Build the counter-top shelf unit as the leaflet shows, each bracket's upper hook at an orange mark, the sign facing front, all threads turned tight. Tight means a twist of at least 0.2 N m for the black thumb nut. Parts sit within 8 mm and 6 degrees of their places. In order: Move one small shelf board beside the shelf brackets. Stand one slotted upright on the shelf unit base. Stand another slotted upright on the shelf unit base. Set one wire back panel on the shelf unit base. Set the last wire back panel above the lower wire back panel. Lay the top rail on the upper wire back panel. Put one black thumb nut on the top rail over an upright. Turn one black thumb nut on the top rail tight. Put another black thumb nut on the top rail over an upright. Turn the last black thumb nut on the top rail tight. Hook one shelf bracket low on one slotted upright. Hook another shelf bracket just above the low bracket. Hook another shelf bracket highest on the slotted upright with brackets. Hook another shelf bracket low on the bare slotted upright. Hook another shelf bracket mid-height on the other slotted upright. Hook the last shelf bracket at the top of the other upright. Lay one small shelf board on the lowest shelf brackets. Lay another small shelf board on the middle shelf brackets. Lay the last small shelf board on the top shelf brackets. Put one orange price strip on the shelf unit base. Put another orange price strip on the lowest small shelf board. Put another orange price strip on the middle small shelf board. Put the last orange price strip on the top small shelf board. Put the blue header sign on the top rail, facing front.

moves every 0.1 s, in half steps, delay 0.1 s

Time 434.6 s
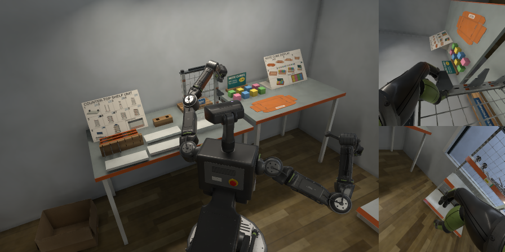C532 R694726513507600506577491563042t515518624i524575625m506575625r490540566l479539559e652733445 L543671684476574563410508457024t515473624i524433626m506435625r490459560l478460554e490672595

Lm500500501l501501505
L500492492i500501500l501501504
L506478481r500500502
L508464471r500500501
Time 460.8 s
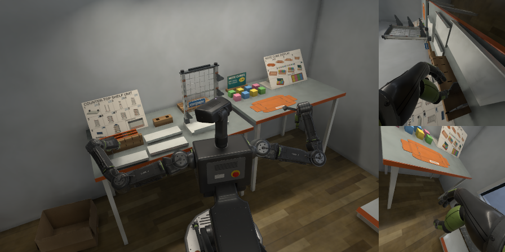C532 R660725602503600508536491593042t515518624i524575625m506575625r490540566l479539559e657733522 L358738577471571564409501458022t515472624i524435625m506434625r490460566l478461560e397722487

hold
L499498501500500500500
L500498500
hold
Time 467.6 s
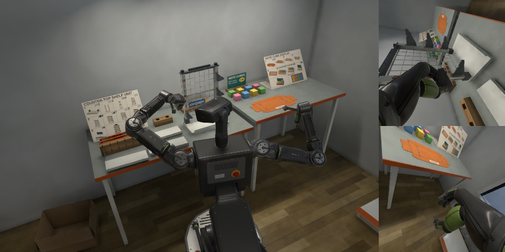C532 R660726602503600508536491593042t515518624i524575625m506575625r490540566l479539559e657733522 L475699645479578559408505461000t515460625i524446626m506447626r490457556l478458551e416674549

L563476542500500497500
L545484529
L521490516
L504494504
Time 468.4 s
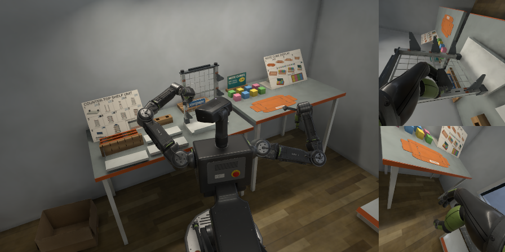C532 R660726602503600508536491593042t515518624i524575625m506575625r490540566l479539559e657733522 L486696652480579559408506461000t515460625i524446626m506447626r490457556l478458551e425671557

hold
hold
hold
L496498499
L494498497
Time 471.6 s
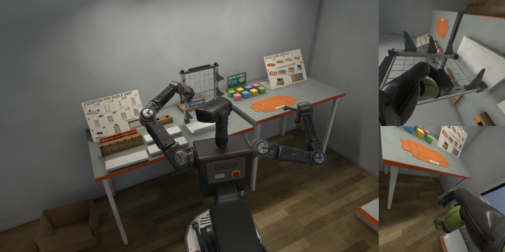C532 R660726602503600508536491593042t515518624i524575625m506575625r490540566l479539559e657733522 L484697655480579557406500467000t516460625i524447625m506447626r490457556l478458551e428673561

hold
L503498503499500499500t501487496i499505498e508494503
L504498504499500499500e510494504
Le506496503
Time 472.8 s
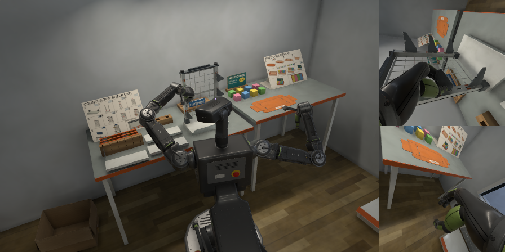C532 R660726602503600508536491593042t515518624i524575625m506575625r490540566l479539559e657733522 L484697656479576561406500467000t516460625i524446625m506447626r490457556l478458551e427673561

L493504501504500501500
L494504503504500501500
L496502504504500501500
L499502504
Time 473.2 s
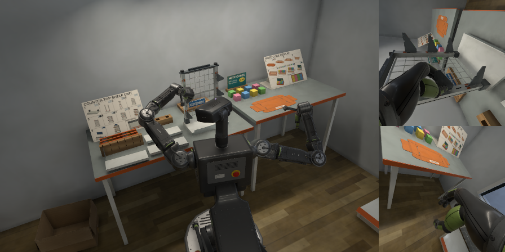C532 R660726602503600508536491593042t515518624i524575625m506575625r490540566l479539559e657733522 L484698656478575563405500467000t516460625i524446625m506447626r490457556l478458551e426673560

L497502503500500500500
hold
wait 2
L497500503
L497498503
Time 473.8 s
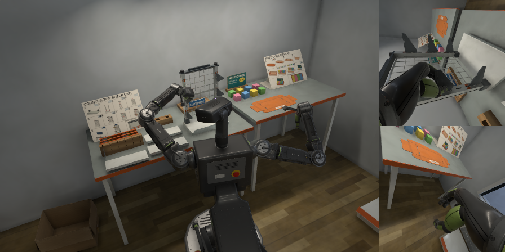C532 R660726602503600508536491593042t515518624i524575625m506575625r490540566l479539559e657733522 L484698656478574563405500467000t516460625i524446625m506447626r490457556l478458551e426673560

hold
Lt499488495
L500500497
L502500490
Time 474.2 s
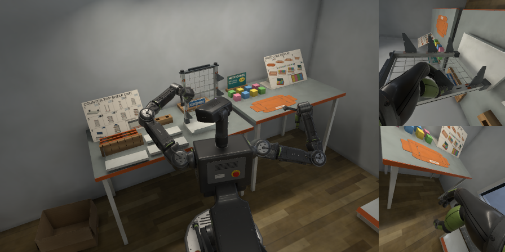C532 R660726602503600508536491593042t515518624i524575625m506575625r490540566l479539559e657733522 L484698656478575563405500467000t516460625i524446625m506447626r490457556l478458551e427673560

L503498486
L503498486
hold
L500498497
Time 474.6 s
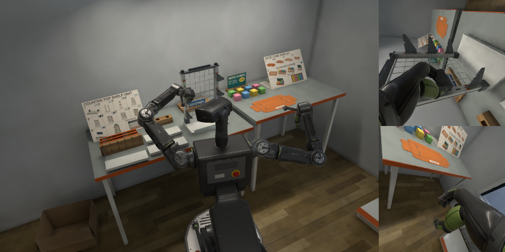C532 R660726602503600508536491593042t515518624i524575625m506575625r490540566l479539559e657733522 L485698654478574563406500467000t515460624i524446625m506447626r490457556l478458551e426672559

hold
hold
hold
L499498499497500500500
L499496501493502498500
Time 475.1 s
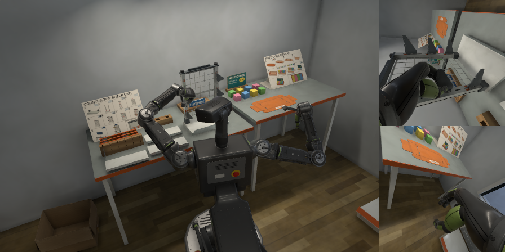C532 R660726602503600508536491593042t515518624i524575625m506575625r490540566l479539559e657733522 L485698653478575562406500467000t515460624i524446625m506447626r490457556l478458551e426672559

L499496501492502497500
L499496501493502498500
L497496500496500499500
L497498500
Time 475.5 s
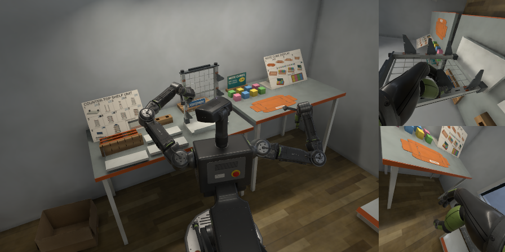C532 R660726602503600508536491593042t515518624i524575625m506575625r490540566l479539559e657733522 L485697654480578559405499468000t515460624i524446625m506447626r490457556l478458551e427673561

hold
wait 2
L497498500
L496498504501500501500
L494498506
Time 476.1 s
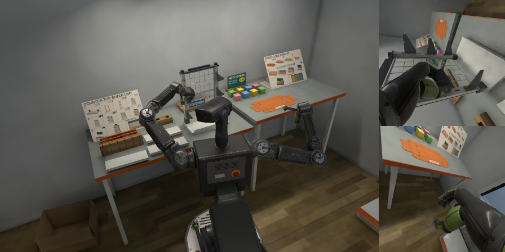C532 R660726602503600508536491593042t515518624i524575625m506575625r490540566l479539559e657733522 L485697654479578559405499468000t515460624i524446625m506447626r490457556l478458551e427673561

L494500506
L499500504
L503498503
hold
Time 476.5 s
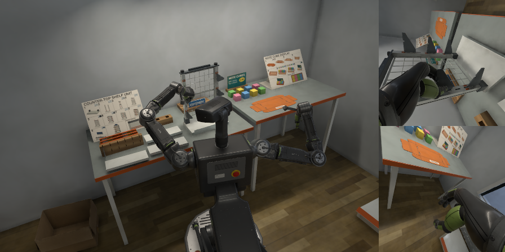C532 R660726602503600508536491593042t515518624i524575625m506575625r490540566l479539559e657733522 L485698655479578559405499468000t515460625i524446625m506448626r490457556l478458551e428673561

hold
L494498500
L490498498t501487496i498506498
L490498496
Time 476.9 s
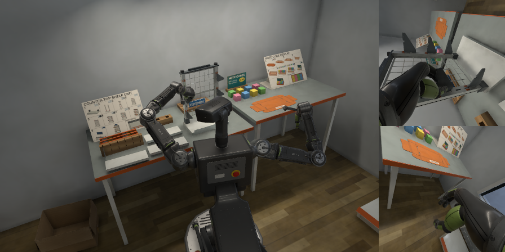C532 R660726602503600508536491593042t515518624i524575625m506575625r490540566l479539559e657733522 L484697656479578559405499468000t515460625i524446625m506448626r490457556l478458551e428673561

L494498497499500501500
L497496500497500500500
L503496503e510492502
L503498503
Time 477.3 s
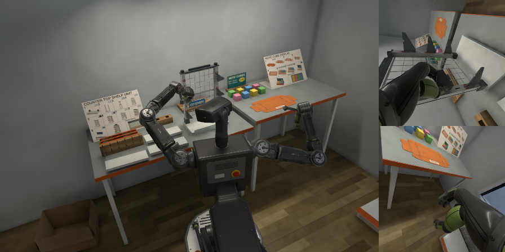C532 R660726602503600508536491593042t515518624i524575625m506575625r490540566l479539559e657733522 L484697656479579558405498468000t515460625i523446625m506447626r490457556l478458551e428673561

hold
L497500500
L494502500503500500500
L496502501506500503500
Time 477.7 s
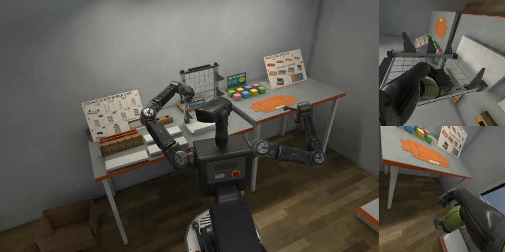C532 R660726602503600508536491593042t515518624i524575625m506575625r490540566l479539559e657733522 L484697656479578559405499468000t515460625i523446625m506447626r490457556l478458551e428672561

L497502500507500504500
L500500500508500503500
L500500500
L497500500
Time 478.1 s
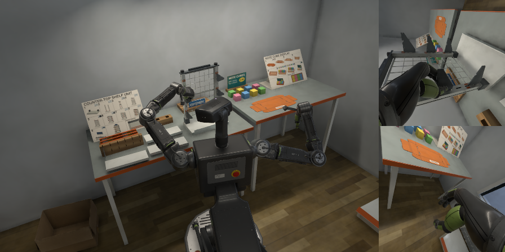C532 R660726602503600508536491593042t515518624i524575625m506575625r490540566l479539559e657733522 L484698656477575562405498468000t515460625i523446625m506447626r490457556l478458551e427672560

L494500500501500501500
L494500500
L497502500504500501500
hold
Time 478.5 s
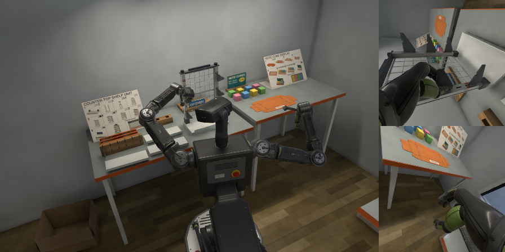C532 R660726602503600508536491593042t515518624i524575625m506575625r490540566l479539559e657733522 L484698656477574563405498468000t515460625i523446625m506447626r490457556l478458551e427672560

hold
hold
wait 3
L500500500
L500502500497500500500
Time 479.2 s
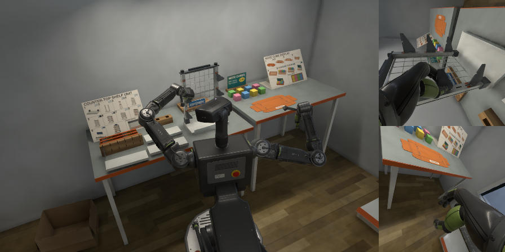C532 R660726602503600508536491593042t515518624i524575625m506575625r490540566l479539559e657733522 L484698657477573564405498468000t515460625i523446625m506447626r490457556l478458551e427672560

L500502503494500500500
L497500506
L496500507
L494498506
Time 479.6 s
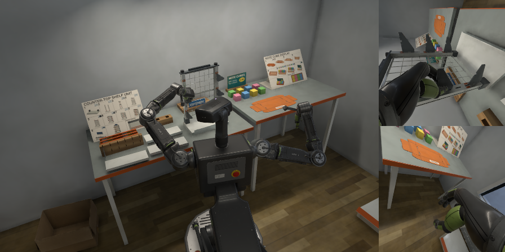C532 R660726602503600508536491593042t515518624i524575625m506575625r490540566l479539559e657733522 L484699658477575562405497468000t516460625i523446625m506447626r490457556l478458551e428673561

L494498506
hold
L496500504t499488495
L497502503
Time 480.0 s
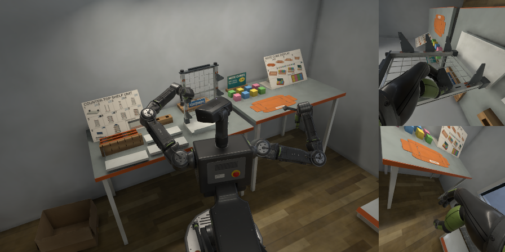C532 R660726602503600508536491593042t515518624i524575625m506575625r490540566l479539559e657733522 L483699658477575562405497468000t516460625i523446625m506447626r490457556l478458551e428673562

L497504503503500500500
L496506501
L497510500504498501500
L499512499508498503500
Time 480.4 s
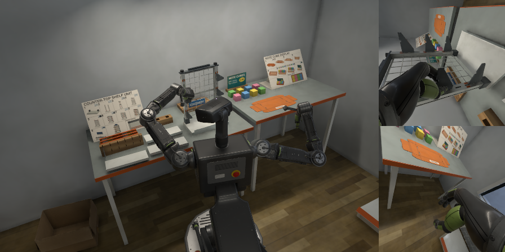C532 R660726602503600508536491593042t515518624i524575625m506575625r490540566l479539559e657733522 L483700658476574563405497468000t515460624i523446625m506448625r490457556l478458551e427674561

L500510497
L500506497
hold
hold
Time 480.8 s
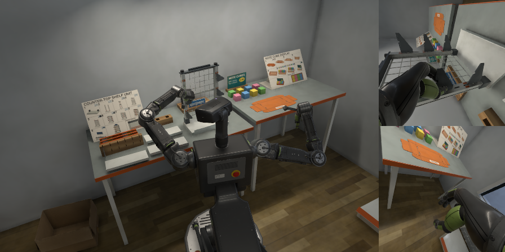C532 R660726602503600508536491593042t515518624i524575625m506575625r490540566l479539559e657733522 L484701658475571566406497467000t515460624i523446625m506448625r490457556l478458551e426673560

hold
hold
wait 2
L497502503501500501500
L494504506501504501500
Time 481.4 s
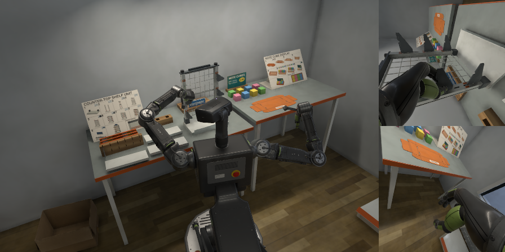C532 R660726602503600508536491593042t515518624i524575625m506575625r490540566l479539559e657733522 L484701658475571566406497467000t515460624i523446625m506448625r490457556l478458551e426673560

L493504507500506503500
L493506507
hold
hold
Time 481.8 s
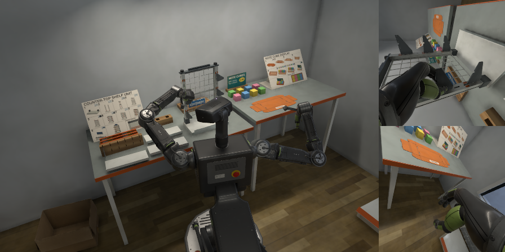C532 R660726602503600509536491593042t515518624i524575625m506575625r490540566l479539559e657733522 L483702658476570567405496470000t515460624i523446625m506448625r490457556l478458551e426674561

L496508504
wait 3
L497500503
hold
hold
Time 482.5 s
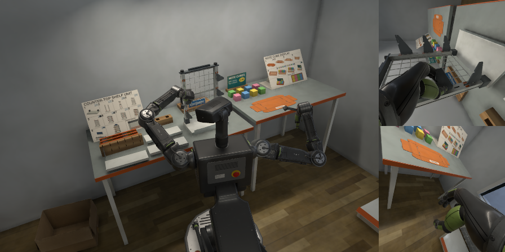C532 R660726602503600508536491593042t515518624i524575625m506575625r490540566l479539559e657733522 L484701658476570567405496470000t515460624i523446625m506448625r490457556l478458551e426674561

hold
L497500500
hold
hold
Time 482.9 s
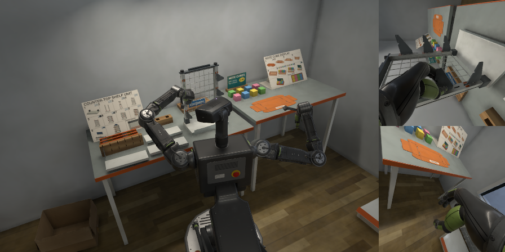C532 R660726602503600508536491593042t515518624i524575625m506575625r490540566l479539559e657733522 L484701658476570567405496470000t515460624i523446625m506448625r490457556l478458551e426674561

hold
Lt500491497i499505498m500504498
Lt500497499i500502499m500501499
Lt500501500i500499500m500499500
Lt500503500i500497500m500497500
Lt500505500i500495500m500495500
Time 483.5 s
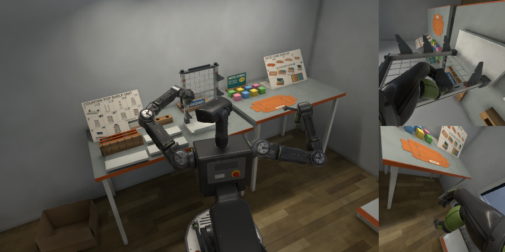C532 R660726602503600508536491593042t515518624i524575625m506575625r490540566l479539559e657733522 L483702658476570567405496470003t515463624i523444625m506446625r490457556l478458551e426674561

L499500501t500512500i500488500m500487500r500502504l500502503
Lt500509500i500491500m500489500l500501503
Lm500493500r500502507l501502506
Lt500501500l500501503
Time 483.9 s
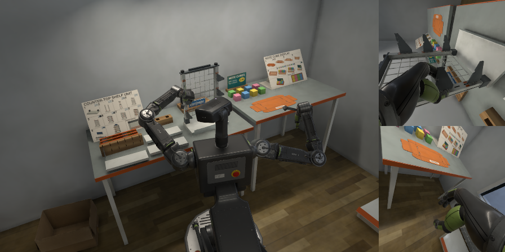C532 R660726602503600508536491593042t515518624i524575625m506575625r490540566l479539559e657733522 L483702658476570567405496470022t515472624i523435625m506435625r490459561l478460555e426674561

Lr500500504
L500496497r500500502l500500502
L502488487r500500502
L506478477r500500502
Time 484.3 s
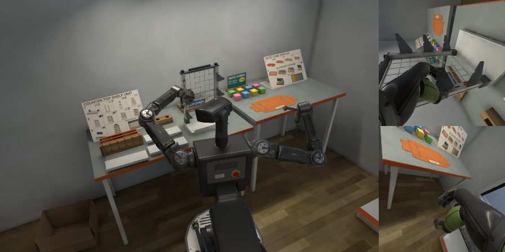C532 R660726602503600508536491593042t515518624i524575625m506575625r490540566l479539559e657733522 L484701657476570567405495470022t515472624i523435625m506435625r490459564l478460557e426674560

L508468470l500500502
L509460463
L514448454
L511438448l501501501e499468470
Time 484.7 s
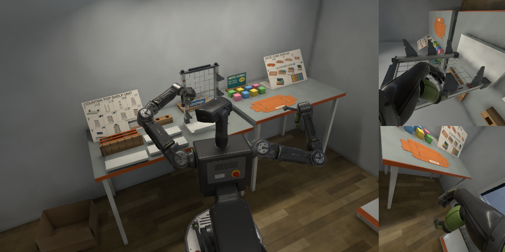C532 R660726602503600508536491593042t515518624i524575625m506575625r490540566l479539559e657733522 L486692649475570567405495470022t515472624i523435625m506435625r490459566l478460559e425670556

L478444446499500499500e481478460
L442460445e457498450
L413486447500498497500e440520444
L403508451e436534439
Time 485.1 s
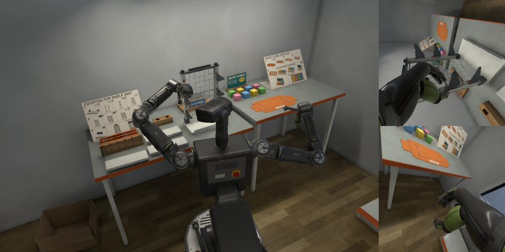C532 R660726602503600508536491593042t515518624i524575625m506575625r490540566l479539559e657733522 L476684638476570567405496469022t515472624i523435625m506435625r490459566l479461560e417669546

L402524453499498499500e438544438
L405530453e442548439
L406534454500498500500e446552438
L406536454500496500500e453556437
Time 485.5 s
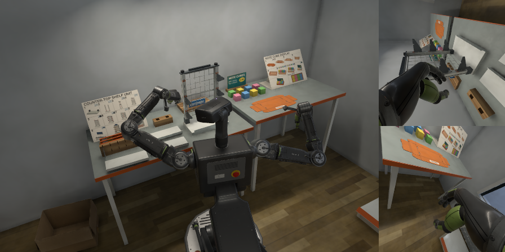C532 R660726602503600508536491593042t515518624i524575625m506575625r490540566l479539559e657733522 L456689627475570567405497468022t515472624i523435625m506435625r490459566l479461560e404679532

L403536454e460556436
L403536454499498499500
L406536454499498499500
L406536454
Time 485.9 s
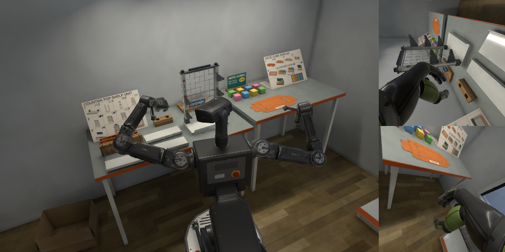C532 R660726602503600508536491593042t515518624i524575625m506575625r490540566l479539559e657733522 L433698616475570566406498466022t515472624i523435625m506435625r490459566l479461560e396693517

L406534454500498500500
L406534454500496500500
L405536456
L405534456499498499500
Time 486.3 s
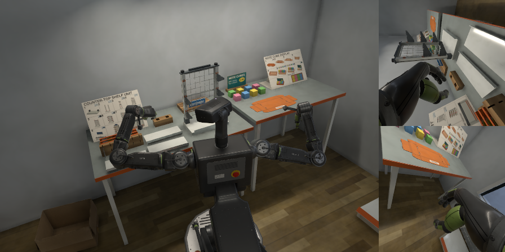C532 R660726602503600508536491593042t515518624i524575625m506575625r490540566l479539559e657733522 L412706606474570566406498465022t515472624i523435625m506435625r490459566l479461560e394705505

L406536454499498499500
L408536456
L408536456500496500500
L408536456e506532472
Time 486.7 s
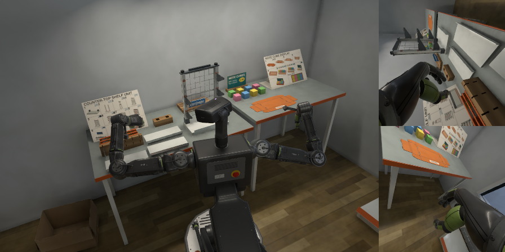C532 R660725602503600509536491593042t515518624i524575625m506575625r490540566l479539559e657733522 L395712597473570566407499463022t515472624i523435625m506435625r490459566l479461560e394713495

L406536454e506528477
L408536456497498500500e505520485
L409538457499496499500
L408542456
